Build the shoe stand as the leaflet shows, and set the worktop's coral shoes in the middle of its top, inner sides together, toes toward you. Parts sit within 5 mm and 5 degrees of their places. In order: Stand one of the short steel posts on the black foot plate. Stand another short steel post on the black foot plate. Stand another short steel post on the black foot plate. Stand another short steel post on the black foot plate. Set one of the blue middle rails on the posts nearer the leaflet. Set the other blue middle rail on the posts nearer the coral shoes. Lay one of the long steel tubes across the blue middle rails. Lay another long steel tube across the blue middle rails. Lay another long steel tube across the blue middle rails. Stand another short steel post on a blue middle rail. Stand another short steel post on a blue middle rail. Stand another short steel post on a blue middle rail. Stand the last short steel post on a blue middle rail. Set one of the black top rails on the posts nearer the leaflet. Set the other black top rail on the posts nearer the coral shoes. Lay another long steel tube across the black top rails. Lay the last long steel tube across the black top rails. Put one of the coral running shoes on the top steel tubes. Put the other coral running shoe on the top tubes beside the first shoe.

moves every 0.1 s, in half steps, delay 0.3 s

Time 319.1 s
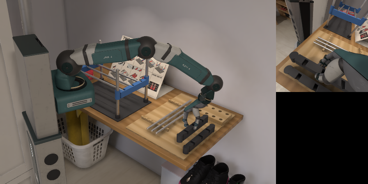C528 R567707558502588453430534562020t515529624i524563625m507565625e509613567

R500400500
R500398500
R500400502
R500400502
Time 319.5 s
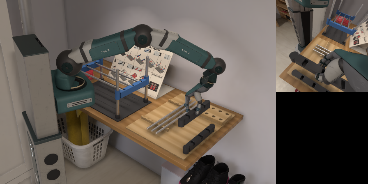C528 R567685558502588453430534562020t515529624i524563625m507565625e505601567

R500400502
R496398504498504500500
R491400510494512498500
R483416521488524495500
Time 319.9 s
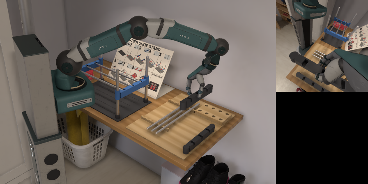C528 R567663559502588453430535562020t515529624i524563625m507565625e501592567

R472448531482536491500
R468474536481544489500
R466490536481546489500
R466496534483546489500
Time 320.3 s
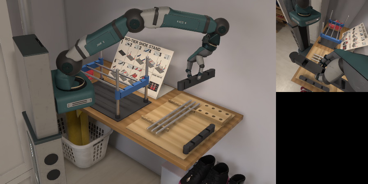C528 R564643561498585447439541568020t515529624i524563625m507565625e497585569

R468498532483548489500
R468496530485548489500
R468496530487548487500
R468496530487548487500
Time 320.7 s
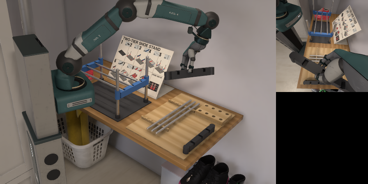C528 R556641570485577438469556577020t515529624i524563625m507565625e489575572

R468494528489548487500
R468496528491548488500
R468496528491550488500
R468494528493550490500
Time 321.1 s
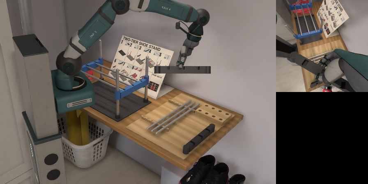C528 R548640577469573439504565576020t515529624i524563625m507565625e481568574

R468494528493550490500
R468496528495550488500
R467494528497550488500
R467494528497550488500
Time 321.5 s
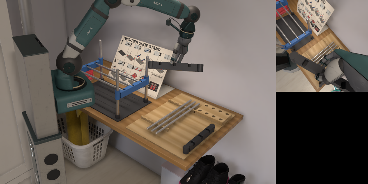C528 R541639584454572449536568563020t515529624i524563625m507565625e473562575

R467494528499550490500
R466494530499550490500
R464494530501550490500
R465494528503550490500
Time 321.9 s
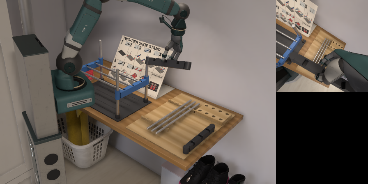C528 R533638592444576466563565542020t515529624i524563625m507565625e464557575

R465494528503550490500
R464494530505550490500
R462494530507550490500
R460494530507550490500
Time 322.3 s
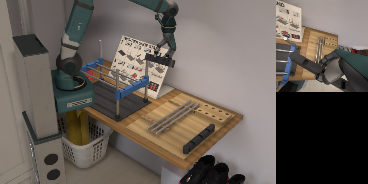C528 R525637599441580489579560515020t515529624i524563625m507565625e453552575

R460492530509550490500
R458494532510550493500
R458494534510550493500
R456494534512550493500
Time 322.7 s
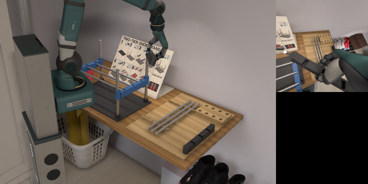C528 R517637607448584514583554486020t515529624i524563625m507565625e441549572

R456496534514548495500
R454498536516548495500
R456500536518546497500
R463514528516536499500
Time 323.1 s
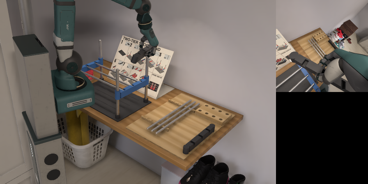C528 R508635615463584539576551460020t515529624i524563625m507565625e429548568

R477538519510522501500
R491550510504510500500
R498544504
R498526502
